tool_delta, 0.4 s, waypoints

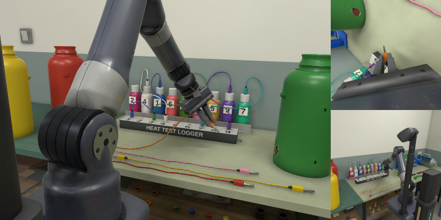R 166 261 870, 55 83 9, -74 54 -41, 12. Base. Camera 375, 1 25 97, 100 -2 0

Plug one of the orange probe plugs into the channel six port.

R429489484491475543488 B500500500
